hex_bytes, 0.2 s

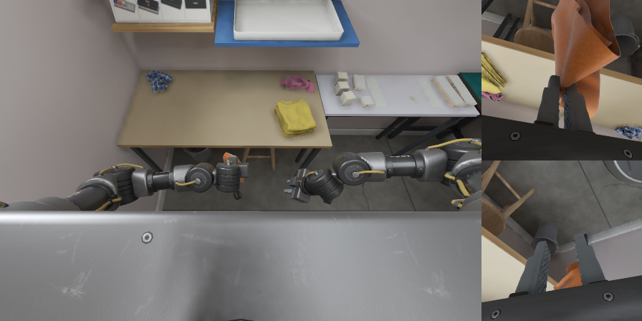R 194 706 228, -26 93 26, -34 16 -93, 30. L -19 681 311, 9 82 57, -100 8 3, 7. Base. Head 0 64. Camera 1617, 0 90 44, 100 0 0

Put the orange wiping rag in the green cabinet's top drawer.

800800800800800800BB1800800800800800800F044F6800802800800
